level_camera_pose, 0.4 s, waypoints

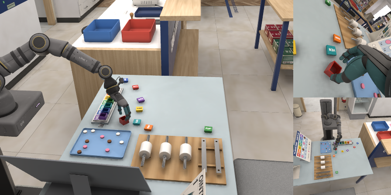R -146 798 1181, 0 100 0, 61 0 -79, 46, tips 13 11 105, 18 68 105, 3 70 105. Base. Camera 1682, -3 51 86, 100 5 0
R464700545500600500561500421046t500500500i500500500m500500500 B500500500

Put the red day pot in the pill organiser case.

R463704545500600500561500421047t500498500i500501500m500499500
